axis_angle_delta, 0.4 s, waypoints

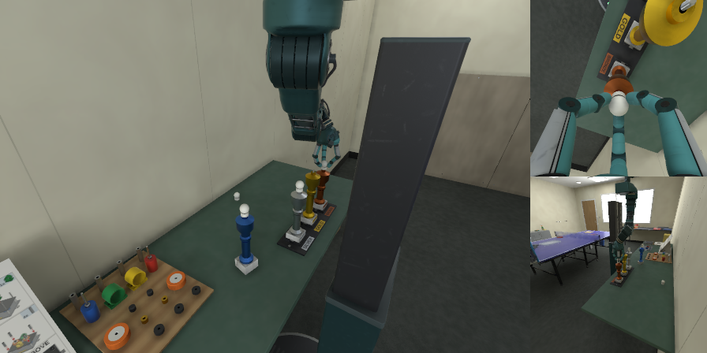R 166 -509 241, 0 0 -100, 100 -6 0, 26, tips 0 -21 152, 19 11 152, -18 10 152. Base. Camera -135 461 697, 47 -75 -47, -85 -53 1

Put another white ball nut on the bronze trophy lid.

position: 0.1 -0.1 -0.1; rotation: 0.08 -0.74 0.67 0.3; gripper: 3.0; thumb: 0.0 -0.2 0.0; index: 0.3 0.1 0.0; middle: -0.1 0.1 0.0
base: 0.0 0.0 0.0
